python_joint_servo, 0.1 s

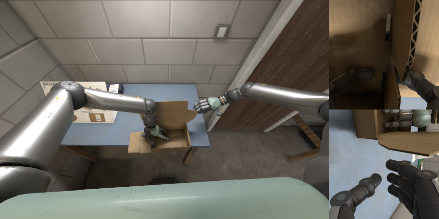R joints 85 59 -113 82 -32 49 38, 549 -240 136, -1 82 -58, -1 58 82, 8, tips 0 -13 145, 23 12 147, 0 12 147, -23 12 146. L joints 82 15 -115 97 -65 -11 81, 442 58 3, 0 3 -100, 0 100 3, 26, tips 0 23 129, 23 -104 127, 0 -21 130, -23 -104 128. Torso joints 787. Base. Head -3 52. Camera 128 -7 707, 61 -3 -79, -5 -100 0
right.servo_j([1.476, 1.021, -1.974, 1.437, -0.555, 0.853, 0.659])
right.gripper.move(0.008)
right.move_thumb(0.000, -0.013, 0.145)
right.move_index(0.023, 0.012, 0.147)
right.move_middle(0.000, 0.012, 0.147)
right.move_ring(-0.023, 0.012, 0.146)
left.servo_j([1.432, 0.269, -2.013, 1.694, -1.135, -0.195, 1.412])
left.gripper.move(0.026)
left.move_thumb(0.000, 0.023, 0.129)
left.move_index(0.023, -0.104, 0.127)
left.move_middle(0.000, -0.021, 0.130)
left.move_ring(-0.023, -0.104, 0.128)
torso.move(0.787)
base.move(0.000, 0.000, 0.000)
head.move(-0.054, 0.906)

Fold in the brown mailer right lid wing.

right.servo_j([1.468, 1.018, -1.966, 1.438, -0.547, 0.848, 0.668])
right.move_thumb(0.000, -0.014, 0.145)
right.move_index(0.023, 0.012, 0.146)
left.servo_j([1.418, 0.246, -2.029, 1.664, -1.145, -0.196, 1.413])
left.gripper.move(0.038)
left.move_thumb(0.000, 0.023, 0.130)
left.move_index(0.023, -0.108, 0.122)
left.move_middle(0.000, -0.031, 0.138)
left.move_ring(-0.023, -0.102, 0.130)
torso.move(0.786)
head.move(-0.057, 0.904)
